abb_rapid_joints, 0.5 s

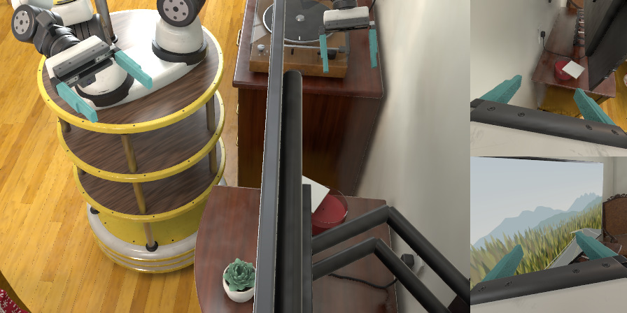R joints 25 -19 -4 138 119 40 40, 542 -281 531, 99 11 -7, 11 -99 0, 110. L joints 38 13 -3 117 63 50 48, 570 340 300, 65 -43 -62, -64 -76 -15, 110. Camera 1188 -537 1146, -51 41 -76, 63 78 0
T_ROB_R: MoveAbsJ [24.8,-18.7,-4.3,137.9,118.9,40.2,39.9], vmax, fine, tool0;
T_ROB_R: g_MoveTo 110.0;
T_ROB_L: MoveAbsJ [37.8,12.7,-3.1,116.5,63.2,49.8,48.5], vmax, fine, tool0;
T_ROB_L: g_MoveTo 110.0;

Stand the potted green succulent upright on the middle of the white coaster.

T_ROB_R: MoveAbsJ [24.8,-18.7,-4.4,137.9,118.9,40.2,40.0], vmax, fine, tool0;
T_ROB_L: MoveAbsJ [24.2,18.2,-6.8,116.4,46.7,28.5,74.9], vmax, fine, tool0;
